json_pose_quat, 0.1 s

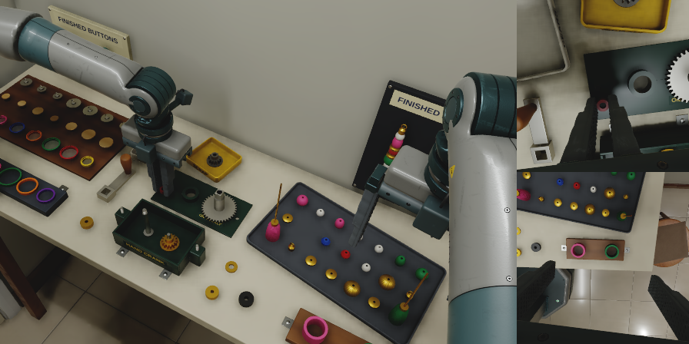R 523 -474 292, 0 0 -100, 0 -100 0, 128. L 582 16 24, 0 -1 -100, 12 -99 1, 16. Camera 136 -456 822, 57 32 -76, 55 -83 7
{"right": {"position": [0.523, -0.474, 0.292], "rotation": [0.001, -1.000, 0.000, 0.001], "gripper": 0.128}, "left": {"position": [0.582, 0.016, 0.024], "rotation": [0.003, 0.998, 0.061, 0.000], "gripper": 0.016}}

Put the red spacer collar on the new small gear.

{"right": {"position": [0.523, -0.475, 0.292], "rotation": [0.000, -1.000, 0.000, 0.001]}, "left": {"position": [0.569, 0.002, 0.060], "gripper": 0.000}}
